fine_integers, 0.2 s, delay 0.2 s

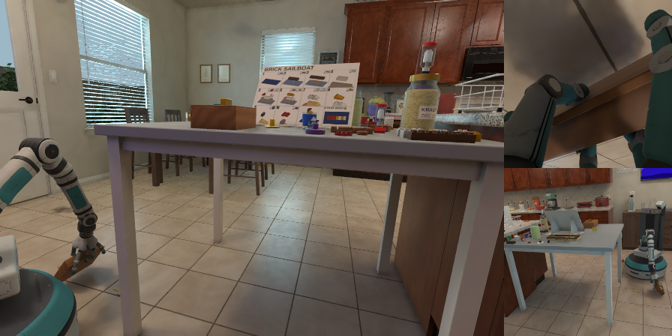R 402 367 125, -10 22 -97, -54 81 24, 10, tips 0 -12 144, 89 -30 145, 8 12 143, -7 11 143, -91 -32 143. Base. Camera 200 -1086 888, 67 71 -21, 73 -68 3
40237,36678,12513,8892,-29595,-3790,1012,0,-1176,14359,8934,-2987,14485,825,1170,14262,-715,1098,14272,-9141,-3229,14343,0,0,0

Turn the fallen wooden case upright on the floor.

40207,36705,12289,8874,-29528,-4038,0,0,185,13464,8849,-2922,14557,533,312,13831,-663,203,13916,-8938,-2931,14468,4,-8,1
